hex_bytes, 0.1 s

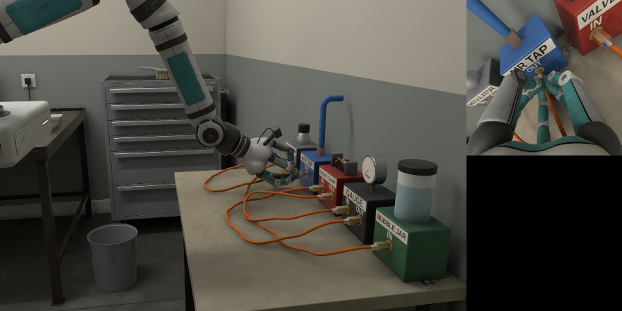R 156 338 1085, 85 50 16, -49 87 -9, 5, tips 0 -10 140, 10 -5 143, 8 7 142, -8 7 143, -10 -4 143. Base. Camera 384, 0 26 97, 100 0 0

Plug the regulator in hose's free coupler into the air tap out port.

8007EC817800800800DAC800800800800800800800800800800800800800800800800800800
